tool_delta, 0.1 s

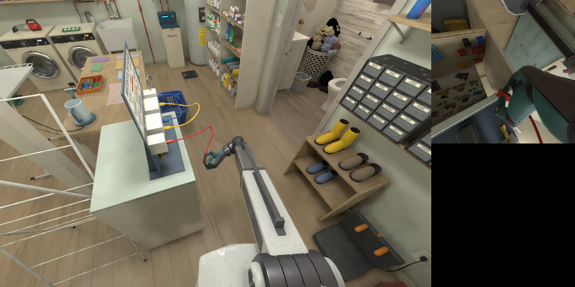R -76 785 562, -100 -1 9, -8 54 -84, 0, tips 18 35 105, 19 59 104, 7 33 70, -8 29 65, -17 31 57. Base. Head 0 49. Camera 1682, 0 75 66, 100 0 0

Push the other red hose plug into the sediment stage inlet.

R480483499492492484501t502523483i506477481m500500500r500500499l501500501 B500500500 E500499
